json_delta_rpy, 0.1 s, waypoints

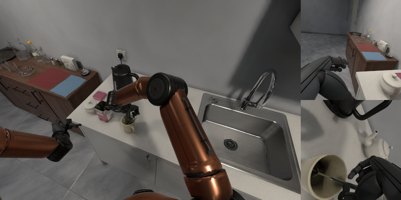R 554 -129 105, -30 -5 -95, 65 -74 -17, 6, tips 15 23 90, 15 47 92, 6 37 57, -9 35 51. L 601 184 169, 68 -47 -56, -57 -82 0, 81, tips 13 18 99, 17 -97 100, 3 -97 102, -11 -97 98. Camera 55 -30 778, 64 -26 -72, -37 -93 0

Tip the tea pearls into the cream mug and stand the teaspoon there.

{"right": {"position": {"x": 0.0, "y": -0.1, "z": 0.0}, "rotation": {"roll": 0.6, "pitch": -0.1, "yaw": -0.2}, "grip": 0.23, "thumb": {"thumb_x": -0.6, "thumb_y": -5.9, "thumb_z": 0.7}, "index": {"index_x": -1.5, "index_y": 13.8, "index_z": 0.0}, "middle": {"middle_x": 0.0, "middle_y": -0.7, "middle_z": 3.8}, "ring": {"ring_x": 0.0, "ring_y": -0.5, "ring_z": 2.5}}, "left": {"position": {"x": 0.0, "y": -0.1, "z": -0.1}, "rotation": {"roll": -0.4, "pitch": 0.2, "yaw": -0.1}, "thumb": {"thumb_x": 0.5, "thumb_y": 0.5, "thumb_z": -0.1}, "index": {"index_x": 0.1, "index_y": 0.1, "index_z": 0.0}, "middle": {"middle_x": 0.1, "middle_y": -0.5, "middle_z": -0.6}, "ring": {"ring_x": 0.2, "ring_y": -0.4, "ring_z": 0.2}}}
